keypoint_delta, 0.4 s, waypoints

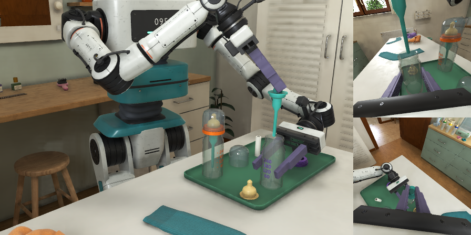R 246 174 845, 62 78 -10, -16 0 -99, 19. L 230 387 832, -73 37 -58, -62 0 78, 57. Base. Camera 1248, 0 29 96, 100 1 0

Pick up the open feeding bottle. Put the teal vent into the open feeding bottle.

R510564498482514498483514507 L500500500505500493495501506
